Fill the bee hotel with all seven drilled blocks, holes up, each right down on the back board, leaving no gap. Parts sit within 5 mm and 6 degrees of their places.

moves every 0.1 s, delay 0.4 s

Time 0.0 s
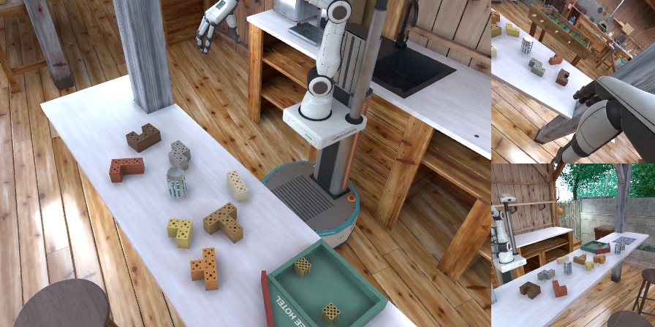C544 R475710653500600500417500445136t521485675i530648677m506649678r482650673l460647646e598673667

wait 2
Ri501500500m501500500r500485502l500497502
Ri503500500m502500500r501441491l502469509
Rm503500500r502416458l509424494
Ri503501500r503429424l511413454
Rr501467433l506445432
Rr501494465l502484452
Rr501500492l499503479
R500500500r501501498l501502495
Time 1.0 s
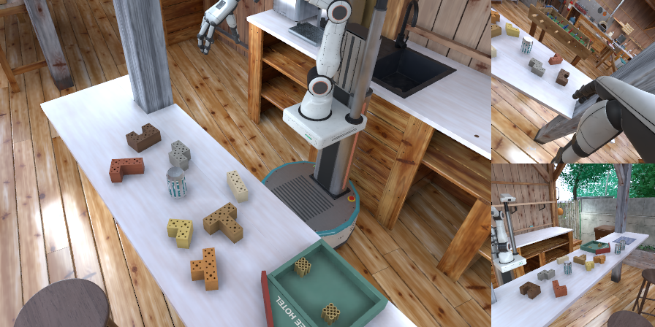C544 R475710653500600500417500445136t521485675i533648677m508649678r484573647l466589650e598673667

Rl501501496 B501502500
Ri500501500l501500497 B503506500
Rr500500499 B507512500
B510518500
B514524500
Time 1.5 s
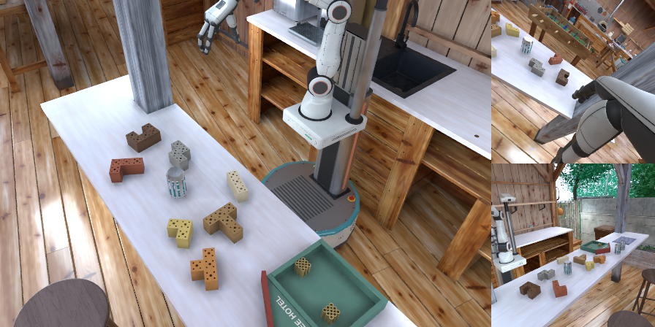C544 R475710653500600500417500445136t521484675i534648677m509649678r486557595l469556587e598673667

B517530500
B519535500
B522540500
B525544500
B527549500
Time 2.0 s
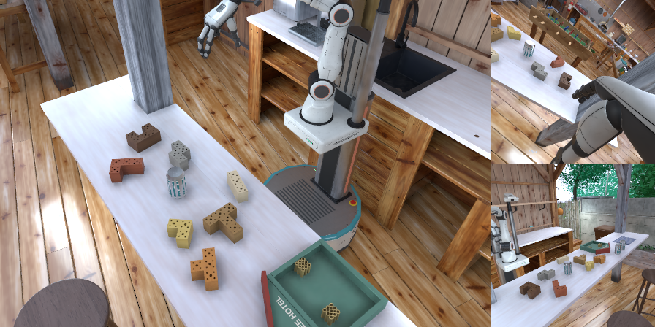C544 R475710643500600500417500445136t521484675i534649677m509649678r486557594l470555585e599673658

B529553500
B531556500
B533559500
B534561500
B535562500
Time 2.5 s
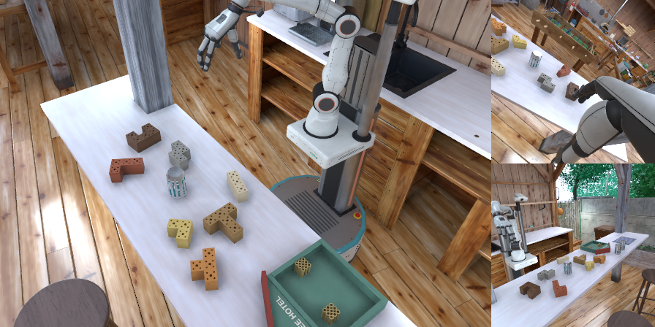C544 R477710616500600500417500445136t521484675i534649677m509649678r486557594l470555585e601673633

B535563500
B535563500
B535563500
B535563500
B535562500
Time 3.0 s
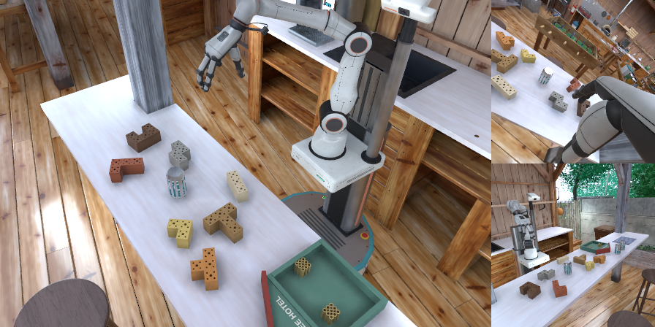C544 R480710579500600500417500445136t521484675i534649677m509649678r486557594l470555585e604673596

B534560500
B532557500
B529554500
B528551500
B526547500
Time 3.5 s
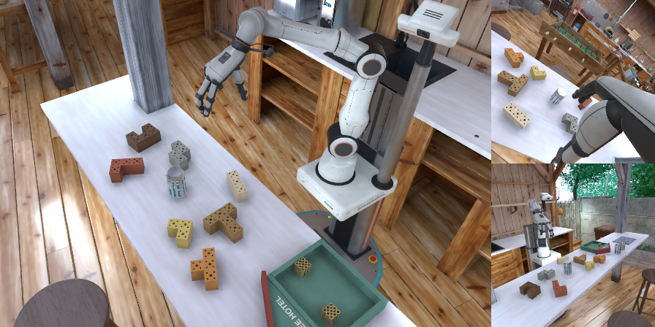C544 R483710540500600500417500445136t521484675i534649677m509649678r486557594l470555585e607673558

B524543500
B521537500
B518532500
B515527500
B511522500
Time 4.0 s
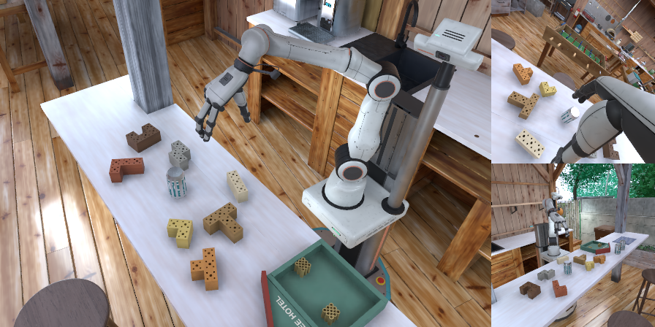C544 R486710508500600500417500445136t521484675i534649677m509649678r486557594l470555585e609673525

B508515500
B505509500
hold
hold
hold
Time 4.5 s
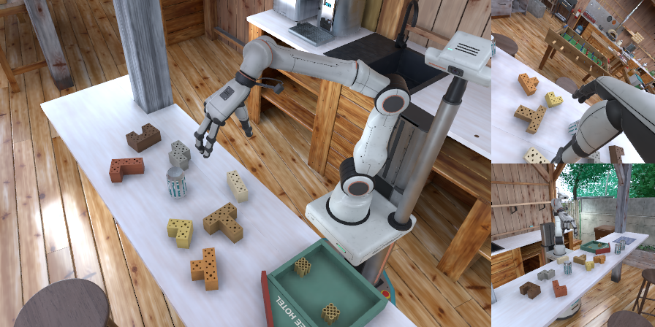C544 R487710491500600500417501445136t521484675i534649677m509649678r486557594l470555585e611673506

hold
hold
R491500491500496500500t500503501i500494501m500497500
R481500481500492500500t500509501i500488501m500491500
R470500471500488500500t500512501i500486501m500488500
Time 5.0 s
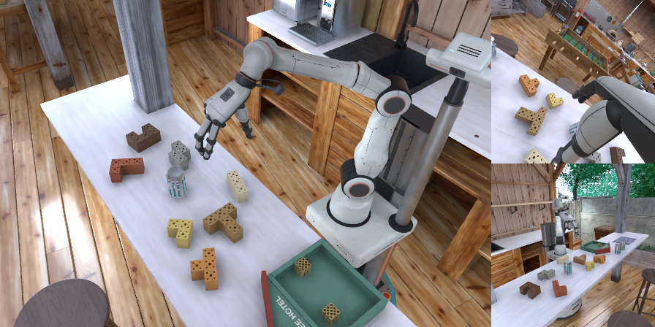C544 R487710490500600500417500445136t521484675i534649677m509649678r486557594l470555585e611673503

R464500465500486500500t500511500i500488500m500488500
R461502461500484500500t500510500i500496500m500489500
R462505462499484501500t500506500i500496500m500495500
R464514464499484501500t500503500i499500500m501500500
R468525468499484501500t500506501i500496500m500499500r500500499l500500499
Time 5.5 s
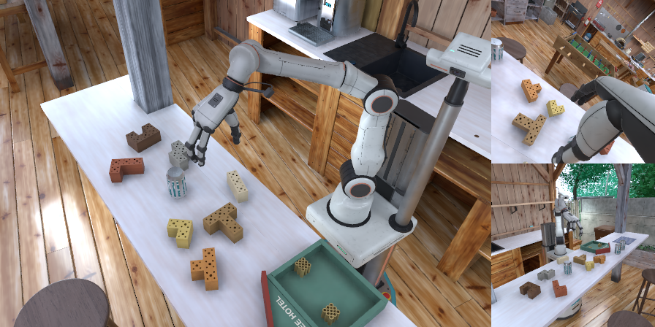C544 R478709480501600501425501434121t522495677i534635678m509639678r486557594l470555585e601673504

R474537474498484501500t500501500i500499500m500498500r500500501l501500500
R481545481498484501500t500504500r500500499
R487551487499484501500t500498500r500500501
R491552490499484501500
R494553494499484501500t500498500
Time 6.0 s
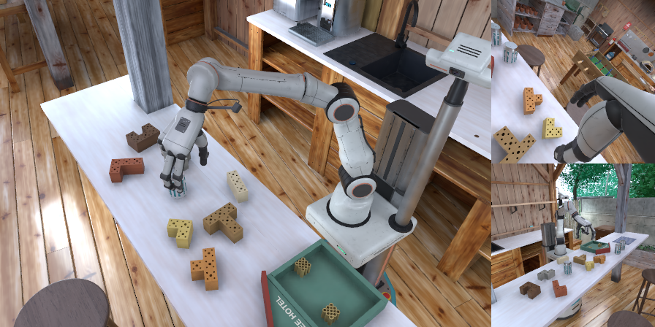C544 R459718460501600501448502414105t521505677i533629678m509632678r486557593l470555584e573679501

R496554497499485500500
R498549499499487500500
R500539499499489500500
R502521500500493500500
R502507500
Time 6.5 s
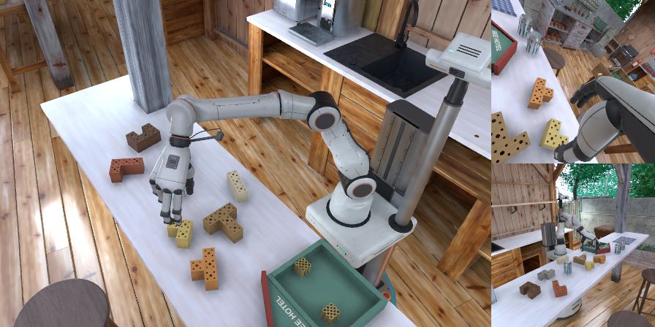C544 R453746454500600501477501403105t521503677i534629678m509630678r486557594l470555585e559685499

hold
hold
hold
hold
R501498501
hold
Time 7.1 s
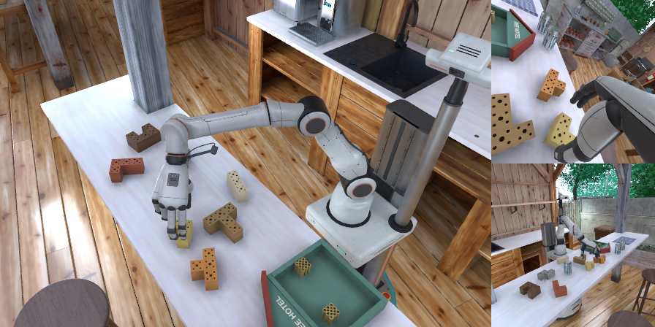C544 R452760454500600500490500400105t521504677i534629678m509630678r486557594l470555585e553689498

R502498501
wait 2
R500510501500500501500t500502500i500498500m500497500
R499521502t500504500i500496500m500495500
R500526502t500504500m500495500
R501523501t500503500i500499500m500498500r500500499
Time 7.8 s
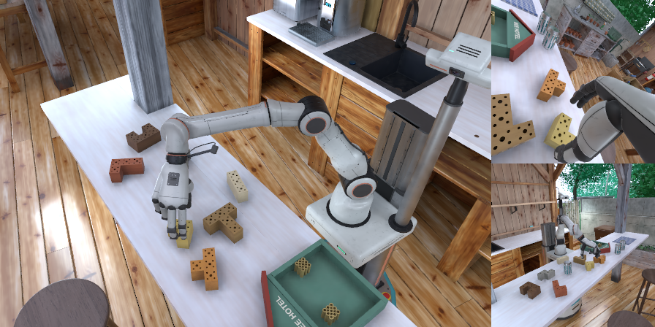C544 R453760454500600500490500401105t521504677i534629678m509630678r486557594l470555585e553689499

R501516501t500511500i500495500m500495499r500501497l500501497
R501511501t500501500i500499500m500499500r500500499l499500500
R501505500t500507500i500496500m500496500r500500498l500500499
Rt500495500i500501500m500502501r500500502l500499502
Ri500501500m500502500l501500501
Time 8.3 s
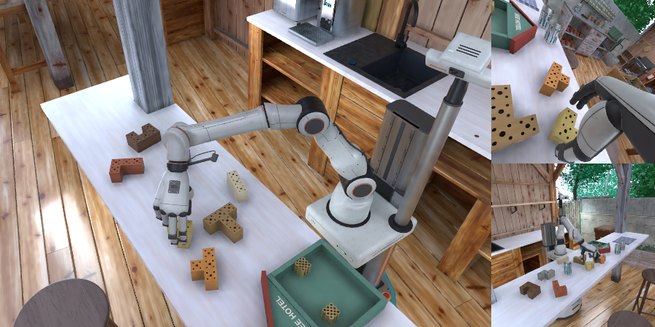C544 R452770454500600500490500401097t522507677i534626678m509625678r486557594l470555585e552689499

Rr500500502
Rt500503500i500498500m500497500
R501500501t500509500i500492500m500490500
Rt500511500i500489500m500488500
Rt500510500i500489500m500488500
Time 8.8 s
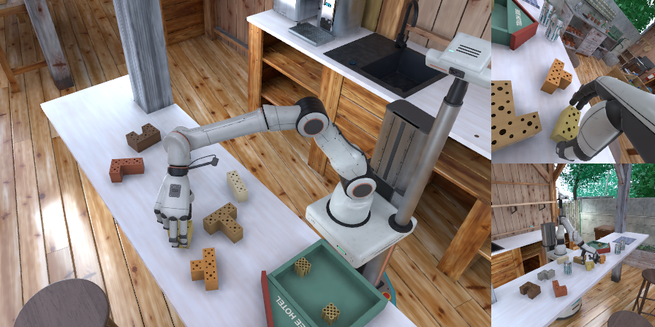C544 R452773454500600500490500401092t521510677i534623678m509624678r486557593l470555584e552690498

Rt500510500i500490500m500501500
Rt500509499i500497499m500496499r500500498l500500499
Rt501522497i499492499m500491498r500500496l500500496
R501498500t503532494i498486498m500484496r500500496l501500496
R502487500500501500500r500500496l501501496
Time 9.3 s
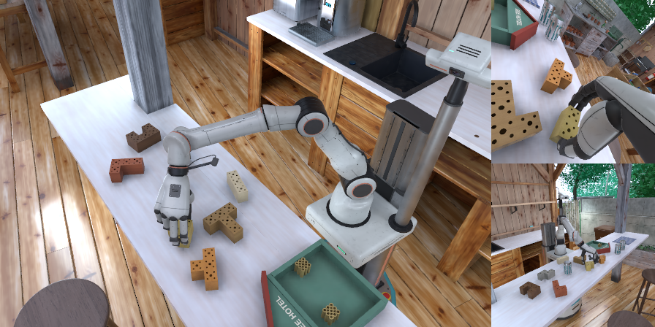C544 R452773454500600500490500401075t522517677i534614678m509614678r486557594l470556585e552690499

R504473499500502500500t502533494i499481498m499480496r500500496l501501496
R510460493500505500500t502532494r500500496
R519455486500507500500r500501496l501501497
R530461479500507501500t502533494m500482496r500501496l500501497
R539471474500508501500
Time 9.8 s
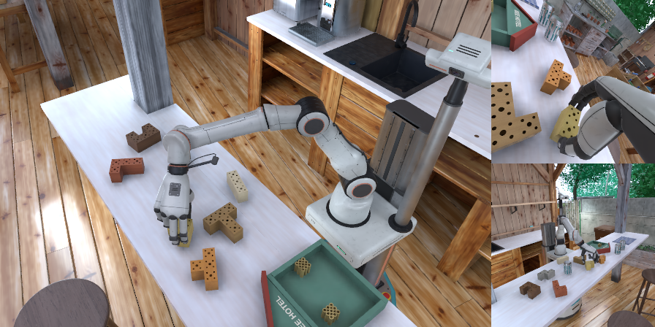C544 R452770454500600500489500401073t522520677i533614678m509615678r486557589l470556580e552689499

R543483470500508500500i498483498r499501496l500501497
R546489469500508500500
R547495470500507500500
R548497471499507500500t502534494r500502498l500501498
R548499472499508500500
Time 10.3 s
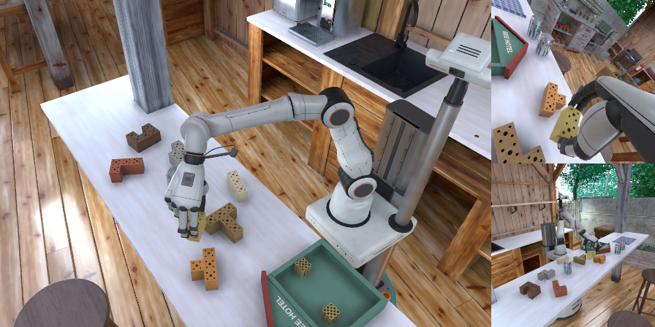C544 R466751444499600500476500403073t522519677i534613678m509613678r486558583l470558575e569680498

R548498473499508500500
R549498473500507500500
R549498474500507500500
R550499475499508499500
R550499476499508499500
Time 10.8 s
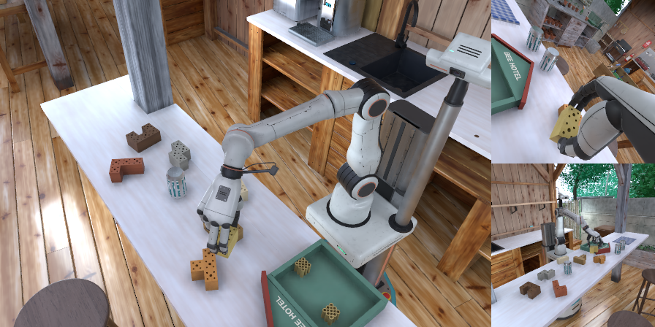C544 R491750429499600500461500408073t522519677i534613678m509613678r486560580l469559572e593674500

R550498476499508500500
R550498477499508500500
R551499478500508499500
R552499479500508499500
R552499479499507499500
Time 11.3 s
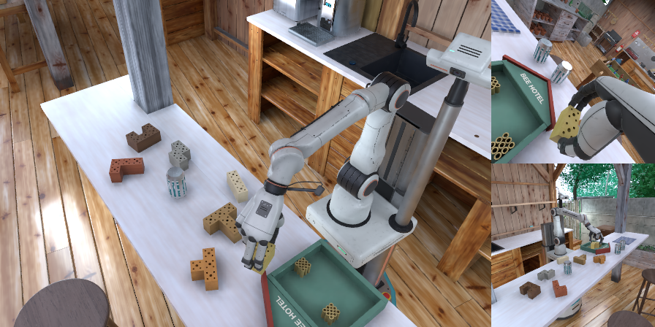C544 R518750415498600501448500414073t522519677i534613678m509613678r486560579l469559572e610674510

R551499480499507499500
R551500481500508498500
R551499482500508498500
R552499483500508499500
R553500484500508499500
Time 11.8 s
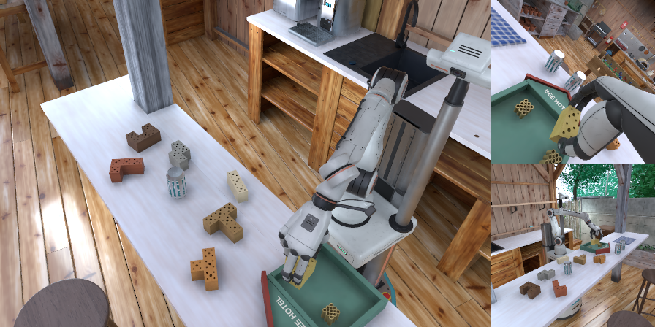C544 R546750403497600501436499423073t522519677i534613678m509613678r486560579l469559572e614676522

R552503484500507498500
R549507486500507498500
R537514490501506498500
R524518494501505498500
R510512497
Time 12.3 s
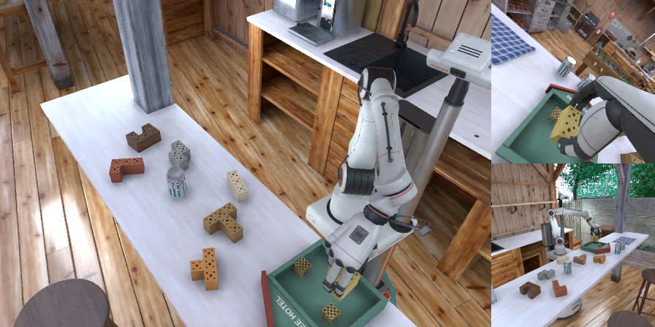C544 R575750394497600500425498434073t522519677i534613678m509613678r486560579l469559572e605675523

R502504500
hold
R499499502
hold
hold
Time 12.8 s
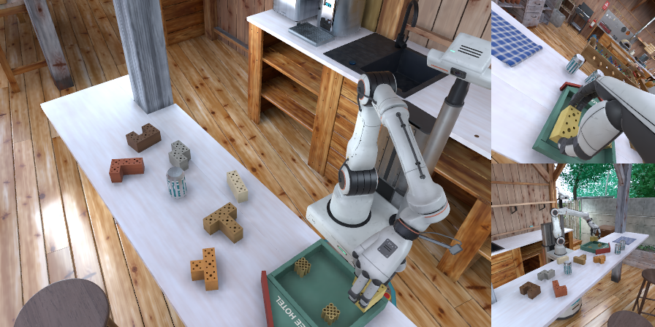C544 R589756390498600501420499440073t522519677i534613678m509613678r486560579l469559572e602674515

hold
R498500502
hold
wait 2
R499505502
R499511503
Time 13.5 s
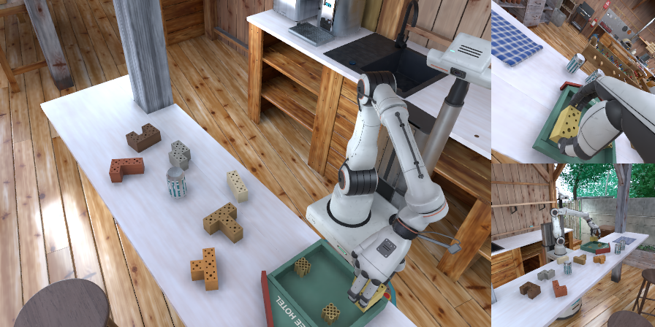C544 R589756390499600501420500440073t522519677i534613678m509613678r486560579l469559572e602674515

R499513503
R499512502
R500514501
R502516500
R502514500
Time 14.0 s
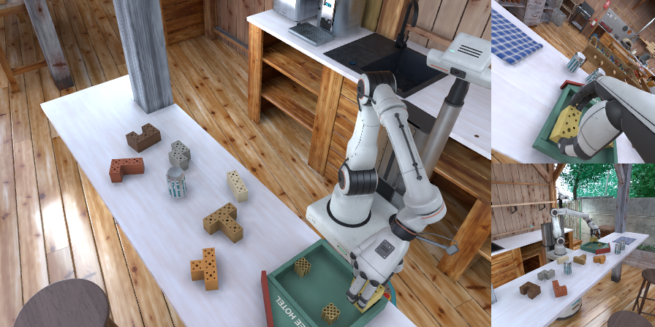C544 R589759391499600501420500440073t522519677i534613678m509613678r486560579l469559572e602674515

R500512501
R499506501
hold
hold
R500500502t502526496i499487498m500487497r499501500
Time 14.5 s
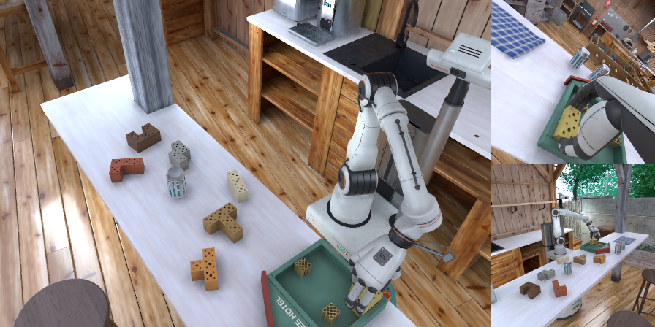C544 R589767391498600502420500440073t522519677i534613678m509613678r486560579l469559572e602674513

R500501502t500509499i500496499m500495499r500501500
Rt500499500i500501500m500501500r500499500
Rt500499500i500501500m500501500r500499500
Rt500499500i500502500m500502500
Rt500499500i500502500m500502500
Rt500498500i500503500m500502500
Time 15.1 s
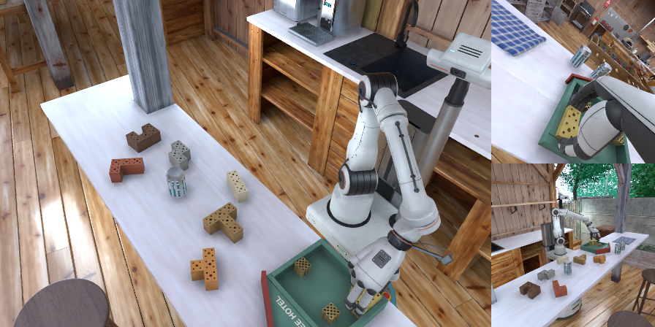C544 R590769391499600501420500440073t522519677i534613678m509614678r486560579l469559572e602674512

R497489501500497500500t500492500i500507500m500507500r500499505l501498505
R493475502500494500500t500488500i500512500m500512500l500498504
R481467505500491499500t500485500i500516500m500516500r500498510l501497508
R468467508500489499500t500484500i500517500m500517500l500499505
R456476511500488500500t500487501i500517500m500517500r500499506
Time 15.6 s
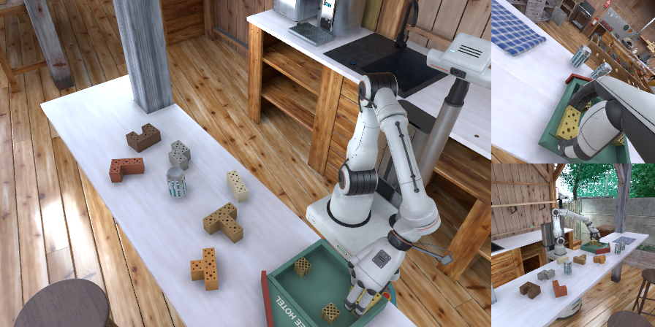C544 R590769391499600501420500440079t521516677i534617678m509617678r486560580l469559572e602673512

R450485513499487500500t500485498i499510500m500515499r500500503l500500502
R448494514499487500500r500500503l501500502
R447497514499488501500i500504499m500504500l501500502
R449500514500489501500t500498500l501500502
R450500514500489501500l500500502
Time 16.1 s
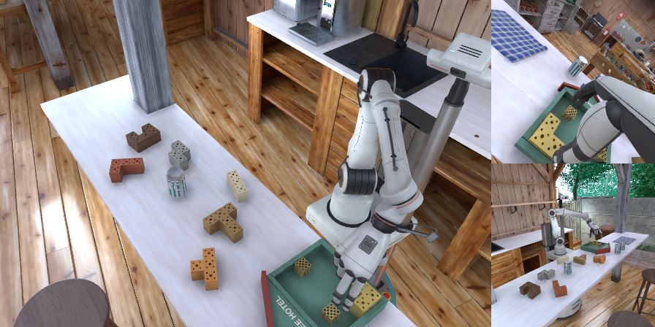C544 R577755393499600502431501427125t521494677i534641678m509639678r486557590l469556580e605675522

R452500514500488501500
R451500514499488501500l500499501
R450500515499488501500
R449500516500488501500
R448500516500488501500
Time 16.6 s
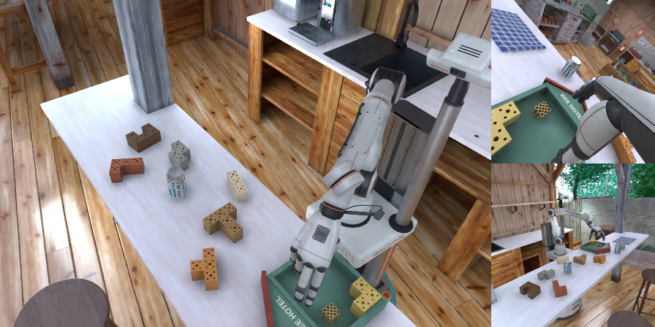C544 R550754400500600501450501413136t521484675i534649677m509648678r486557593l470556583e612675520

R448500516500488501500
R449500516501488501500
R449500517501487501500
R450500517500487500500
R449500517500488500500
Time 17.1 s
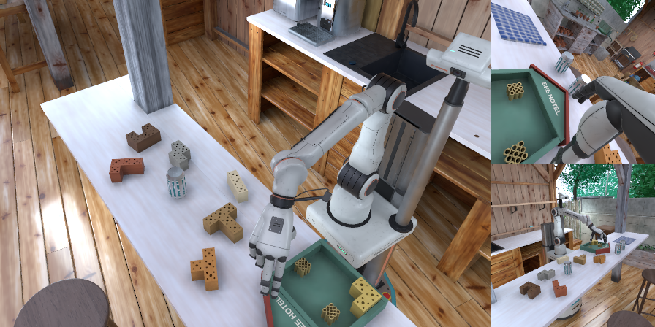C544 R522754407500600500472500404136t521485675i534649677m509648678r486557593l469555584e605673506

R449502518501488500500
R451505518501488500500
R459511515500489500500
R472516511500491501500
R486515506501494501500
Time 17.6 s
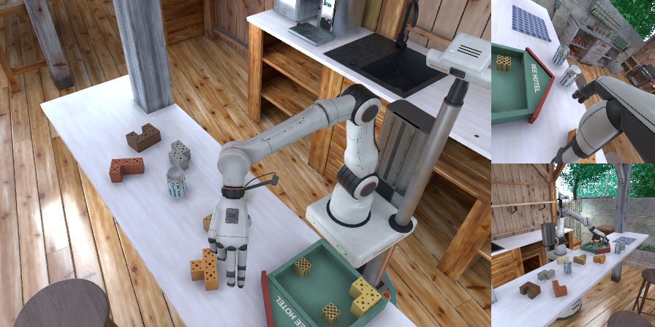C544 R495753415500600500495500400136t521485675i534649677m509648678r486557593l469555584e583676494

R496507502
hold
hold
hold
R501499501
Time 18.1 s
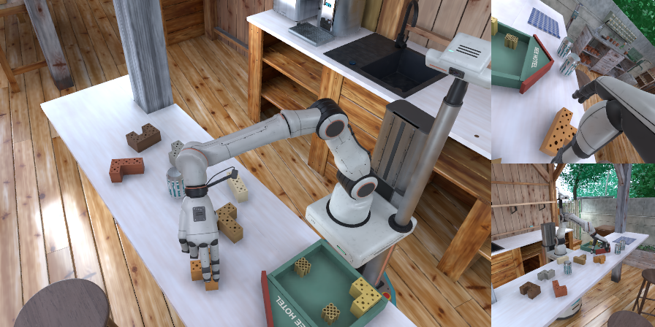C544 R475760421501600500514500401136t521485675i534649677m509648678r486557593l469555584e562685489

hold
R502498500
hold
hold
hold
R501510502499500500500t500504501i500497501m500498500
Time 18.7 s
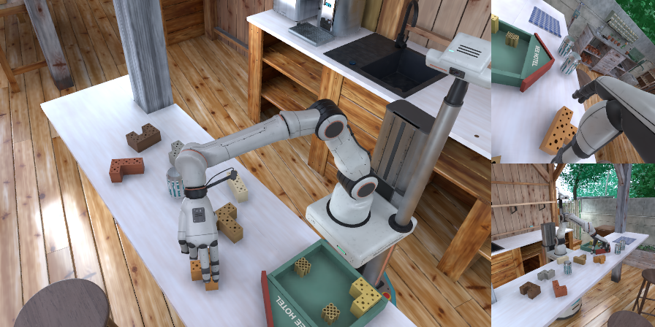C544 R475760421500600501514501401136t521485675i534649677m509648678r486557593l469555584e562685489

R501521502t500506502i500499500m500499500
R501525501t500509502i500497501m500497500r500500498l501501498
R501522501t500501500m499500500r500500501l501500500
R501517501i500498501m500498500r500500501
R501512501t500496499
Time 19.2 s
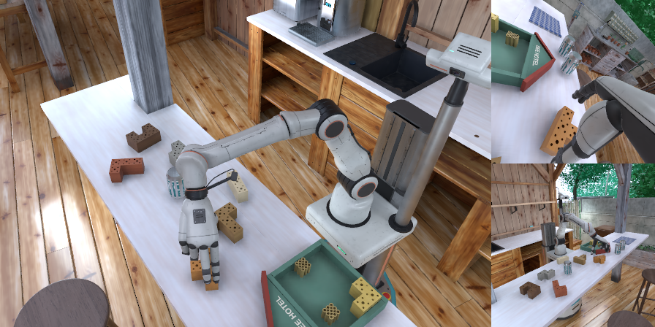C544 R476763421500600500514500401136t521487676i534647678m509647678r486557593l469555584e562685489

R501505501
R501501501
hold
hold
R500500500t500507500i500498499m500495500
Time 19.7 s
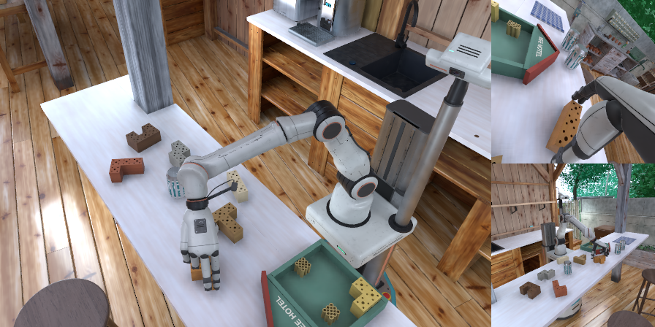C544 R476773421501600500514500401134t521489676i534644679m509645678r486557594l470555584e560686488

Rt500513500i500492499m500489500
Rt500513500i500493499m500488500
Rt500511500i500507498m500488500
Rt500506501i500504500m500499500
Rt500519502i500496502m500493500r500501496l500501497
R501497500500501500500t500532501i499484503m500486500r500500496l501500496
R501490500500503500500t500533499i499486502m500482499r500500496l501501496
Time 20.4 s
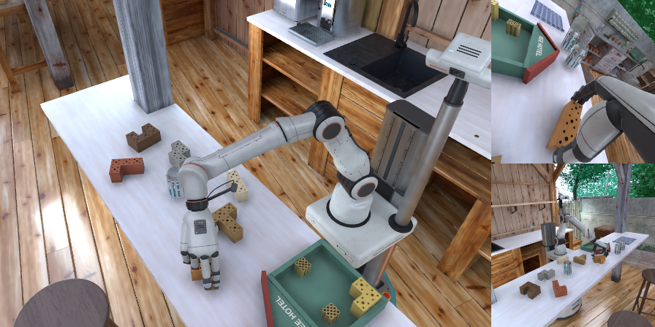C544 R475773421500600500514500401116t522499676i533636679m509636678r486557594l470555584e560686488

R502480500500506501500t500532499i499486502m500480499r499500496l501501496
R503473500499511501500r499500496
R506471499499515500500r500501496l500501497
R509472498500518500500r500501496l500501497
R512473497500518501500
